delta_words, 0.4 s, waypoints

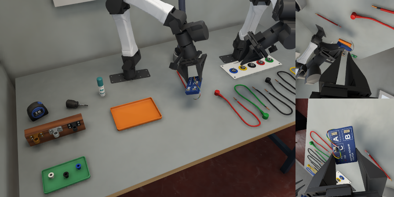R 177 634 783, 36 90 -25, -84 43 33, 54. L 366 564 811, -74 67 -1, 26 28 -92, 16. Camera 751, -1 68 73, 100 2 0

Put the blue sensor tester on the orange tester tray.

R left 74 down 6 near 54 tipaway 2 cw 17 tipleft 8 close 10 L right 32 down 26 near 6 tipaway 10 ccw 14 tipright 10
